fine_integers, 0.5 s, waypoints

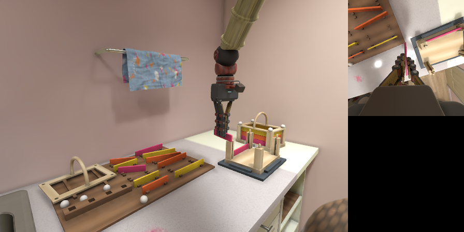R 538 -243 166, 0 1 -100, -24 -97 -1, 5. Base. Camera 115 313 351, 78 -60 -18, -61 -79 -1
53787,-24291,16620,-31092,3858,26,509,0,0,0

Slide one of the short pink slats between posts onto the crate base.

49431,-32235,15495,-31343,-1601,-37,0,6,-2,-1
